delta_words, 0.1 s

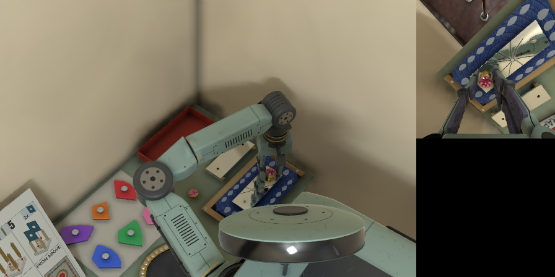R 187 1505 1169, 0 100 0, -99 0 -16, 35. Base. Camera 1559, 1 76 65, 100 -1 0

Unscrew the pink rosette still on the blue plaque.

R right 0 cw 29 B500500500
